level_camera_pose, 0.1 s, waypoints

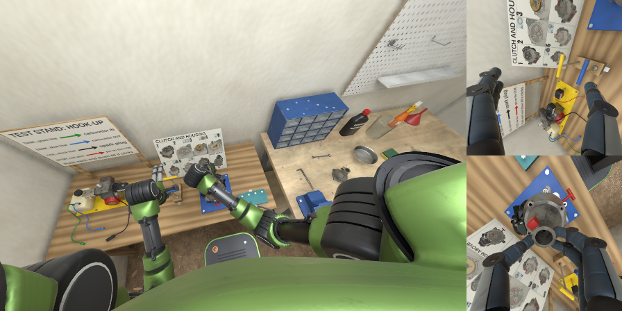R -118 787 324, 2 100 1, -37 1 -93, 25, tips 0 -22 145, 12 22 146, -12 17 145. L -327 687 286, -21 64 74, 18 76 -62, 126, tips 0 75 145, 12 -74 147, -12 -74 147. Base. Head -12 58. Camera 1834, 0 85 53, 100 0 0
R470697331502600501463501407025t500500500i500500500m500500500 L418672321479564574518576438126t500500500i500500500m500500500 B500500500 E500500

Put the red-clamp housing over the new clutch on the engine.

R470697331502600500463501407031t500496500i500503500m500503500 B500499500 E498500
